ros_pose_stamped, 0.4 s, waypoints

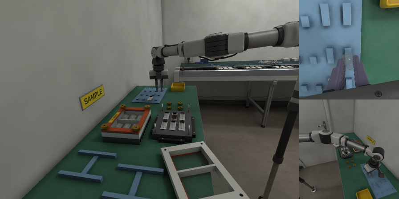R 804 -364 44, 1 0 -100, -100 9 -1, 17. Base. Camera 868 574 346, 0 -93 -36, -100 2 -6
pose: {position: {x: 0.8040, y: -0.3643, z: 0.0444}, orientation: {x: -0.675, y: 0.738, z: -0.003, w: 0.001}}
gripper: {position: 0.0166}
base: {forward: 0.0000, left: 0.0000, turn_left: 0.000}

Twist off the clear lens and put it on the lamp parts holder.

pose: {position: {x: 0.8045, y: -0.3659, z: 0.0409}, orientation: {x: -0.922, y: 0.388, z: -0.001, w: 0.001}}
gripper: {position: 0.0000}
base: {forward: 0.0001, left: 0.0000, turn_left: 0.000}
